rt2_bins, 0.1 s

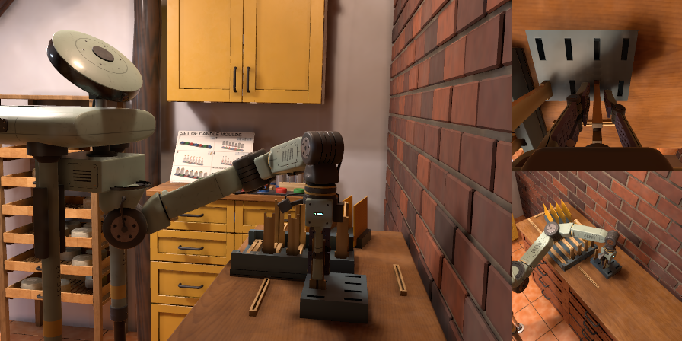R 766 -128 83, 0 0 -100, 16 -99 0, 24. Base. Camera 1000 -1175 411, -33 93 -12, 94 34 2

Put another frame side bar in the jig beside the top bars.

0 128 128 128 128 128 128 255 128 128 128
